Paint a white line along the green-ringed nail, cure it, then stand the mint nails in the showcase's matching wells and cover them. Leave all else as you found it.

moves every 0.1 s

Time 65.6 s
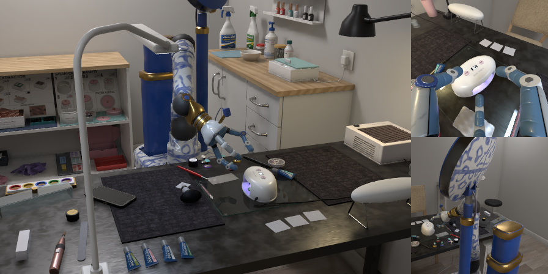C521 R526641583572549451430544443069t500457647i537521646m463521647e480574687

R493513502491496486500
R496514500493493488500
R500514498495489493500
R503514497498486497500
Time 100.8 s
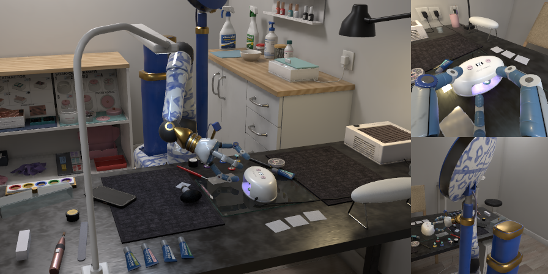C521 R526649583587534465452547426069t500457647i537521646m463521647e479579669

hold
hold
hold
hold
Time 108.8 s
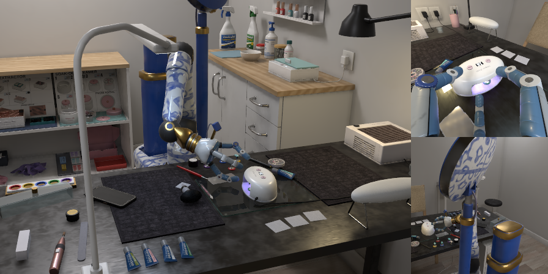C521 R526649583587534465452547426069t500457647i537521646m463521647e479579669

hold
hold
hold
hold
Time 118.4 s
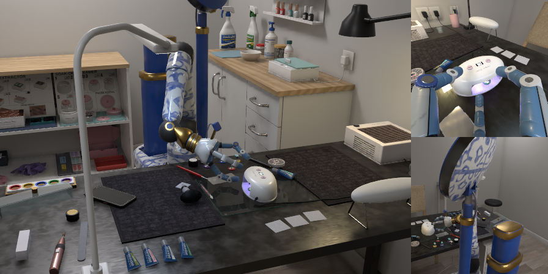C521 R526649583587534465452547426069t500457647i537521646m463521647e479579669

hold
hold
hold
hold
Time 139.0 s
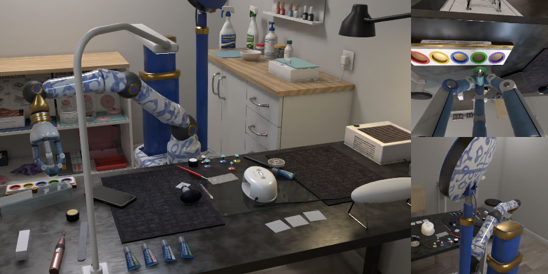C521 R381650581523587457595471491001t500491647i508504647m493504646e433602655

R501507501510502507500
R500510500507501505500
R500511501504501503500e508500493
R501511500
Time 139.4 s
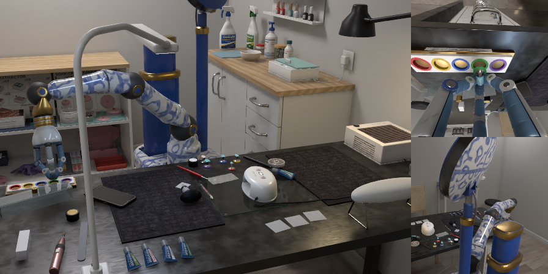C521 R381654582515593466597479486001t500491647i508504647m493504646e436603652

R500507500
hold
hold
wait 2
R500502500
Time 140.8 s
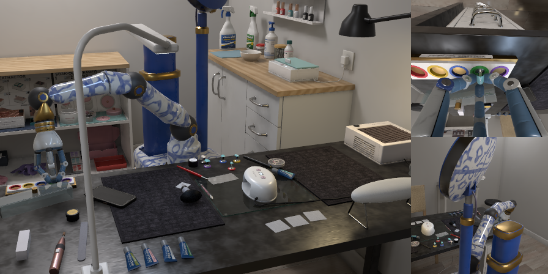C521 R381658582515593466597479486014t500485645i513508646m487508646e437602652

hold
Rt500495501
R499501500t500495502
Rt500495502
hold
Rt500494502
Rt500494503
Rt500490503i504502500m497502500
R500498499t500488503m496502500
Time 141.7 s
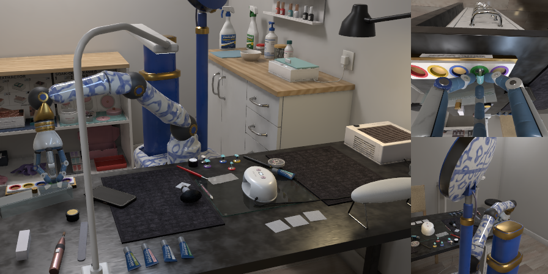C521 R381658582515593466597479486019t500483645i516509646m484509646e437602652

R500495499t500487503
R500493499
R500489499t500496500
R500481499t500505499
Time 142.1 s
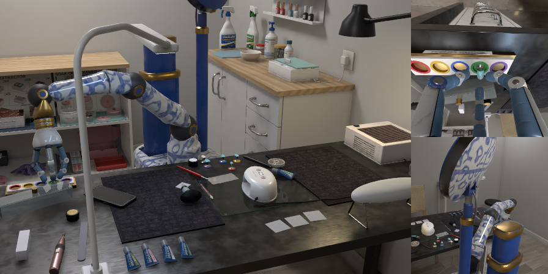C521 R381655582515593466597480486032t500471648i519511647m481511646e436603652

R503474500500501500500t500503498i504502500m496502500
R518475501502508498500t500497499i509505500m492505500
R534479501504516496500t500489499i513507500m487508500
R546485500505522495500t500484500i515509500m485509500
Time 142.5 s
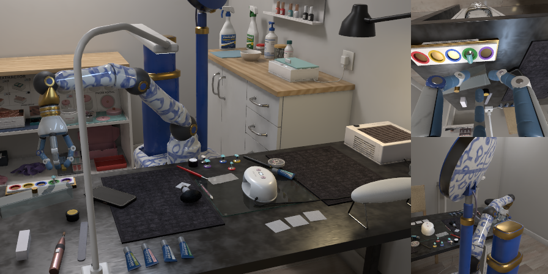C521 R388645582513593467594478474044t500469647i526515647m475515646e442597653

R552491499506526494500t500482500i516509500m484510500
R555494498507527494500t500482500i517510500m483509500
R555494498507526494500t500482500i517510500m483510500
R555494499507526494500t500482500i517510500m483510500
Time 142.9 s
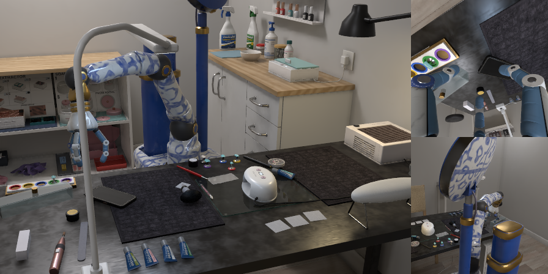C521 R411642581509595470574474438088t500448647i545526647m455526647e461586659

R555494499507526494500t500482500i517510500m483510500
R554495499507526494500t500483500i516509500m483509500
R554495498506527494500t500484500i516509499m484509499
R554495498506527494500t500490500
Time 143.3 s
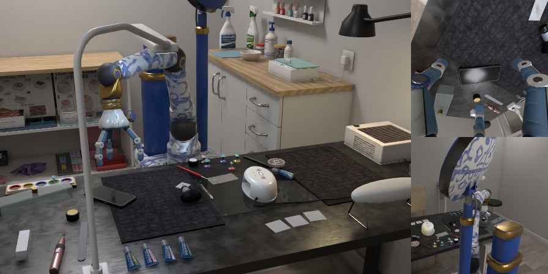C521 R434640580506597476542475412134t500425647i565537647m434538647e473581665

R555495498506527494500t500492500
R554496499506527494500i502501500m498501500
R554497499506527495500
R554497499505527496500
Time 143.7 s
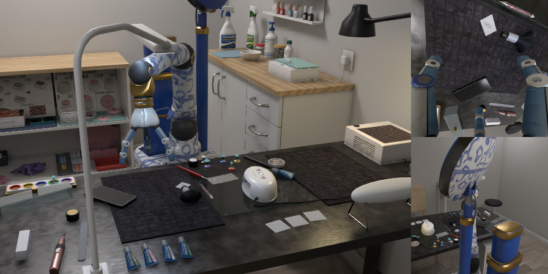C521 R458638580505598482501481402142t500417647i571541646m429541646e480579668

R555497498504527496500t500501500
R554498499504527496500
R555500499505528497500
R554500499505528498500
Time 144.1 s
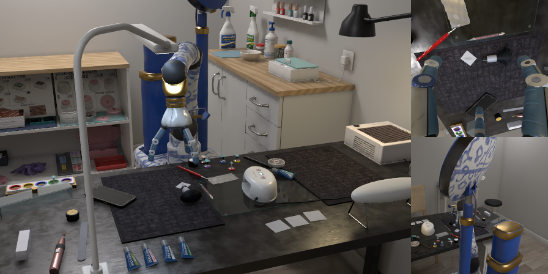C521 R478637579503599485466487407142t500418647i571541646m429541646e487580668

R555500498504528498500
R554500498504527498500
R554500499504527499500
R555500499504528499500e529514486
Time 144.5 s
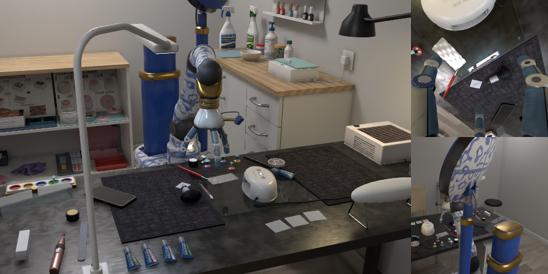C521 R504637578500600491427494432142t500418647i571541646m429541646e497583664

R555500499504528498500
R554501498504528498500
R552502498504527499500
R547509499503524499500
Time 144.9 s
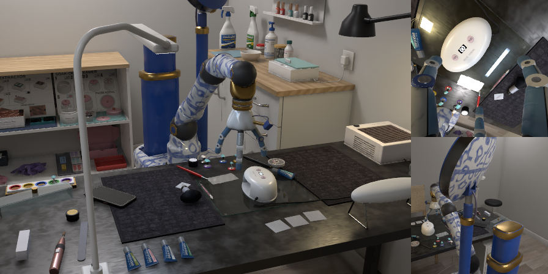C521 R525637577499600497407498463142t500418647i571541646m429541646e509592656

R538516499502519498500
R522517499502511498500
R508515499501504499500
R500508500
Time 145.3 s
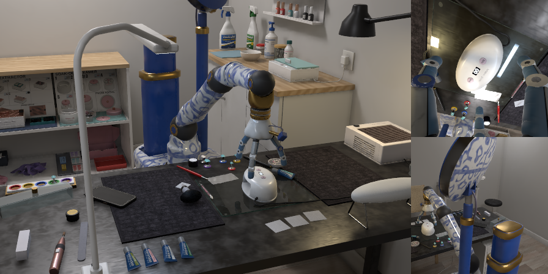C521 R539643577500600500401500485142t500418647i571541646m429541646e515597652

hold
R500500500
hold
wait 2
R500506499500501500500
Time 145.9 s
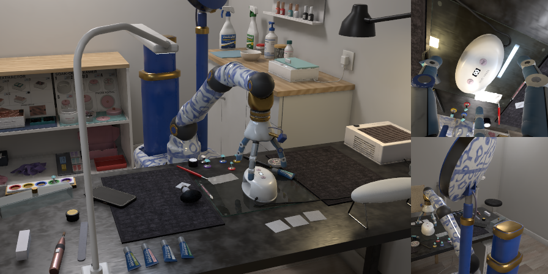C521 R539645577500600500401500485142t500418647i571541646m429541646e515597653

R501514497500502500500
R501521498
R501524499
R500522500
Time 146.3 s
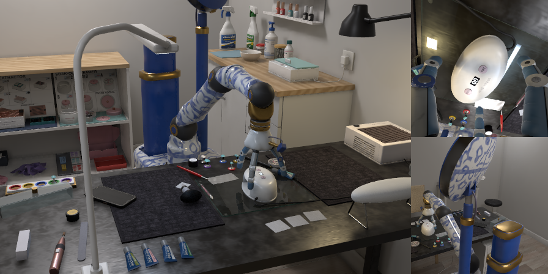C521 R539653576500600500401500487142t500418647i571541646m429541646e516597653

R500517499
R500508500
R500502500
hold
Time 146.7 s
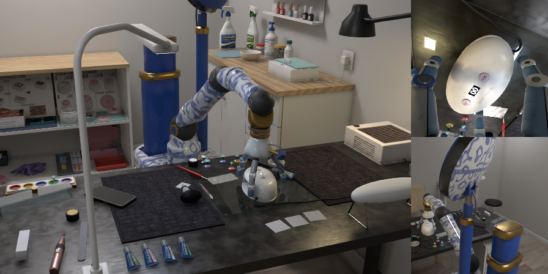C521 R539657576500600500401500487142t500418647i571541646m429541646e516597654

R500500500500501500500t500502499i497499500m503498500
R500500500t500505499i495497500m505497500
Rt500504500m505497500
Rt500504500i496498500m505498500
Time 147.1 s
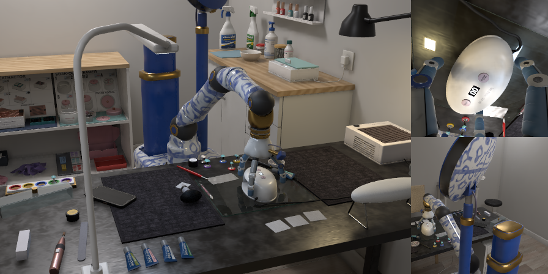C521 R539658576500600500401500488137t500423647i566538647m434538646e516597654

Rt500504500i496498500m505497500
Ri496498500m505497500
Rt500503500i496498500m504497500
Rt500503500i496498500m504498500
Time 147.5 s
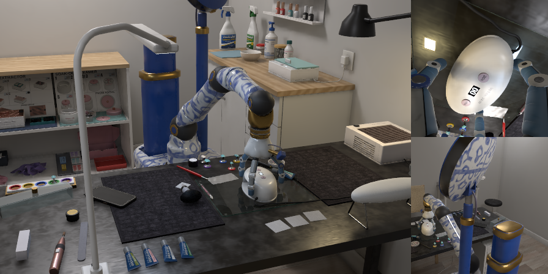C521 R539658576500600500401500488127t500427647i561536647m439535646e516597654

Rt500503500i496498500m501500500
Rt500503500i496498500m499500500
Rt500503500i496498500
Rt500504500i496497500m499500500
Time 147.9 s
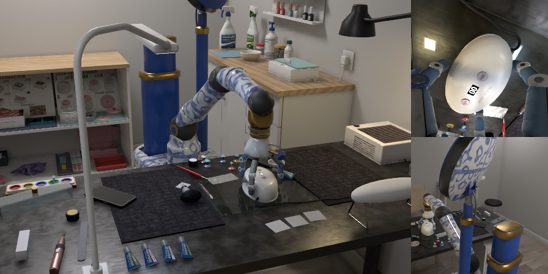C521 R539658576500600500401500487121t500431647i558534647m439535646e516597654

Rt500504500i501500500
Rt500503500
Rt500503500
hold
Rt500502500
Rt500502500
Rt500500501i496498501m504498501
Rt500506501i489494501m512493502
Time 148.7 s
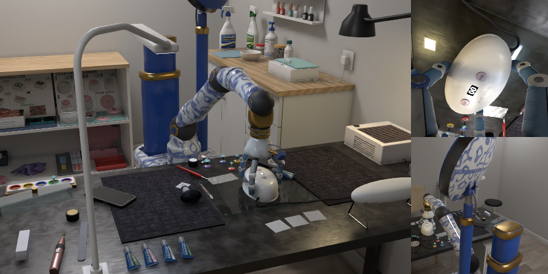C521 R539657576500600500401500487117t500436647i557533647m440535647e516597654

Rt500512501i482489501m519489502
Rt500514500i482490500m519489501
hold
Ri484490501
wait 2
R500495500
R500491500500499500500
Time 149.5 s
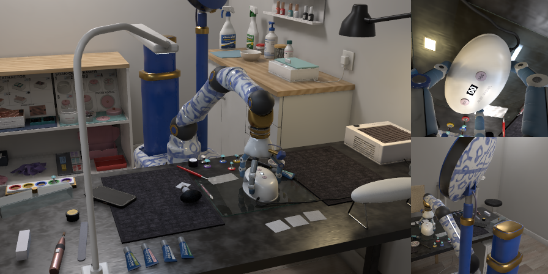C521 R539657576500600500401500487112t500437647i555532647m443533647e516597654

R499490499500496500500m516489501
R499492499500491500500
R498495499500487500500
R498497499500484500500
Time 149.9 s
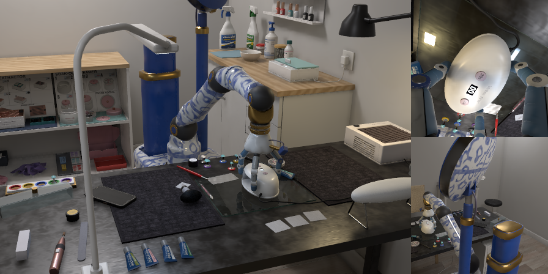C521 R539654575500600500403500475112t500437647i555532647m442533647e515597653

R498498498500482500500
R498499498500482500500
R498499498500482499500
R498499498500482499500
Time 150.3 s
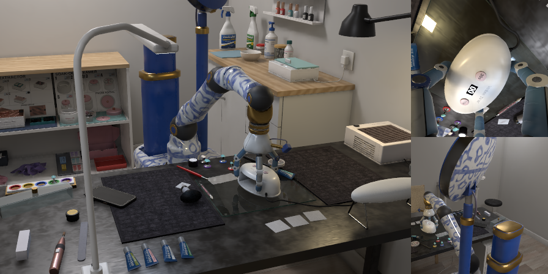C521 R538654574500600500413500450112t500437647i555532647m442533647e514597652

R498499498500482500500i485489500m516488501
R498499498500482500500
R498499498500482500500
R498499498500482500500
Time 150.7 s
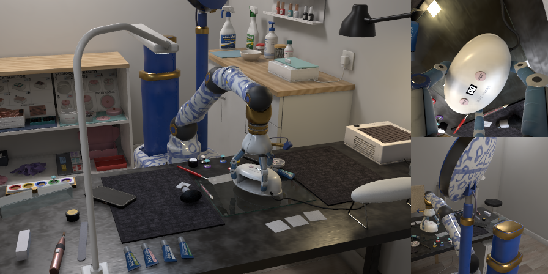C521 R537654574500600500430500429112t500436647i555531647m442532647e512597651

R498499499500483500500
R497499500500483499500
R497499501500482499500
R497499501500482500500
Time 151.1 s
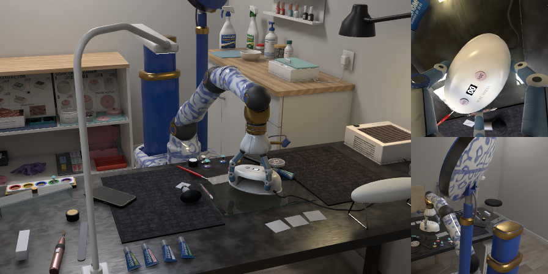C521 R536654573500600500452500413112t500436647i555531647m442532647e511597650

R498499502500482500500
R497499503500482500500
R497499504500482500500
R497499503500482500500
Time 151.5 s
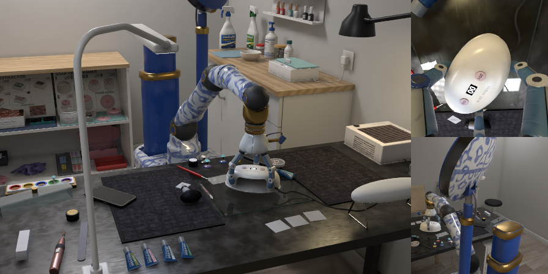C521 R535654574500600500477500403112t500436647i555531647m442532647e509595651

R497499503500482500500
R497499503500482500500m515488501
R497499503500482500500
R497499503500482500500
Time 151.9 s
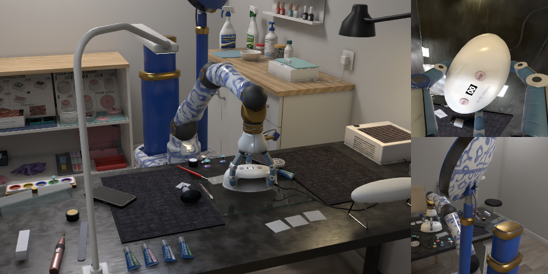C521 R534654576500600500505500400113t500436647i555531647m442532647e507593652

R497499503500483500500i486489501
R498500503500484500500
R498503503501488500500
R498505502501492500500
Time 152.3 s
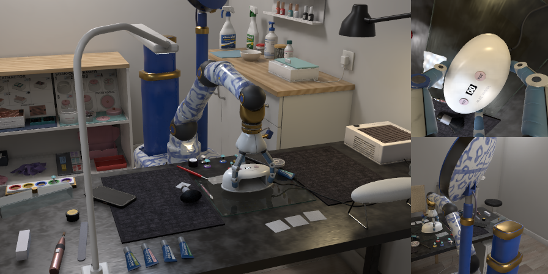C521 R533654577500600500527500404113t500436647i555531647m442532647e506592653

R499507501
R500508500500499500500t500511501i490491501m512492502
Rt500504501i497497501m504497501
R500501500t500499500i501500500m499500500
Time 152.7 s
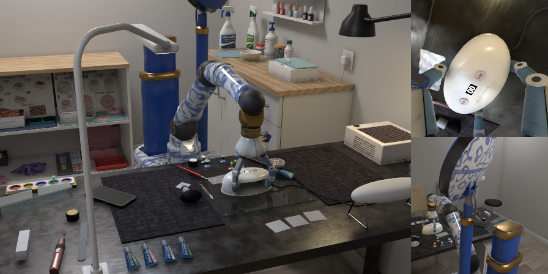C521 R533657577500600500531500405113t500435647i555531648m442532647e506592653

Rt500499500i501501500m499501500
Rt500499500i501501500m498501500
Rt500498500i502501500m498501500
Rt500493500i505503500m495503500
Rt500488500i510506500m491506500
Rt500489500i512508499m491507499
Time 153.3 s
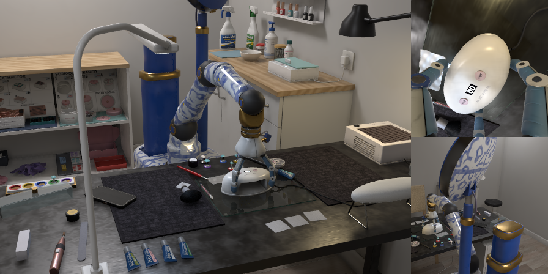C521 R533657577500600500531500405129t500427647i561534648m435536647e506592653

Rt500492500i509506499
Rt500496500m498502500
Rm499501500
Rt500499500i501501500
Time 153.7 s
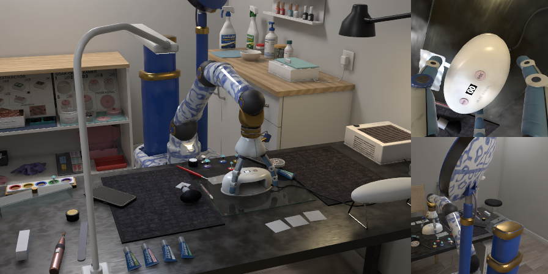C521 R533657577500600500531500405142t500418647i571540647m429541647e506592653

hold
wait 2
R500493500
R500484500
R500471501499499500500
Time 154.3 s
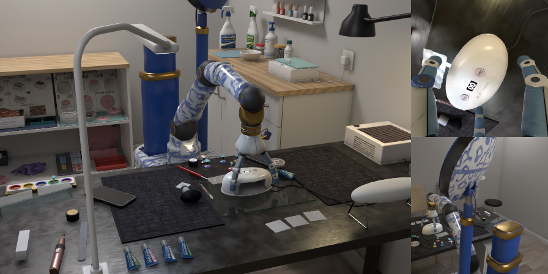C521 R533654577500600500531500405142t500418647i571541647m429541647e505592653

R498463503499497500500t500503500i497498500m503499500
R494469509497492500500t500508500i492496500m507496500
R489483516494486500500t500512500i490494500m510494500
R487492520493483500500t500511500i490494500m510494500
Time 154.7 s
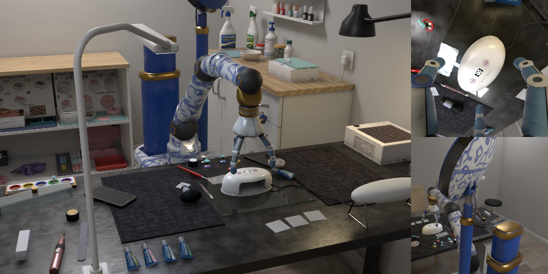C521 R530642581500600495542495409132t500426647i564537647m436537647e502587660

R486495520493483500500t500508500i491494500m510494500
R487497519494484500500t500506500i491495500m510494500
R489497517494485500500t500505500i490495500m510494500
R492498512496489500500t500505500i490495500m510494500
